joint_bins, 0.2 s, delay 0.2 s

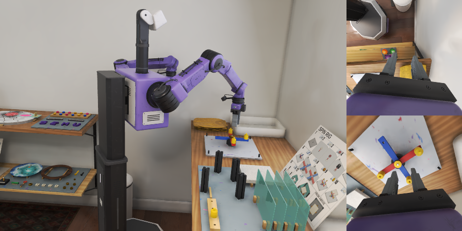R joints 129 -4 18 74 4 -65 94, 588 -108 147, 1 0 -100, 80 60 1, 36. L joints 152 84 40 125 -38 -120 34, 389 346 230, 0 0 -100, 71 70 0, 40. Torso joints 744. Base. Camera -494 -1383 666, 45 85 -29, 89 -45 5

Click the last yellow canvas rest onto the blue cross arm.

143 145 116 154 117 140 115 98 128 128 128 128 128 128 128 109 128 128 128 128
